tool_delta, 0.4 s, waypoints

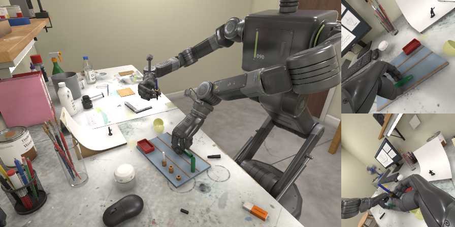R -76 352 818, 63 15 -76, -77 1 -64, 6, tips 16 35 125, 24 57 125, 6 56 125, -10 43 56, -22 42 51. L 27 486 616, 0 100 0, 83 0 55, 19, tips 15 -30 125, 24 -65 126, 6 -65 126, -10 -40 66, -21 -39 60. Base. Camera 511, -2 48 88, 100 4 0

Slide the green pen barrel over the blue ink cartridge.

R500500500500500500494t502517494i498493498m499491496r500500500l500500500 L500501501500500500493t500498500i500504500m500506500r500500500l500500500 B500500500
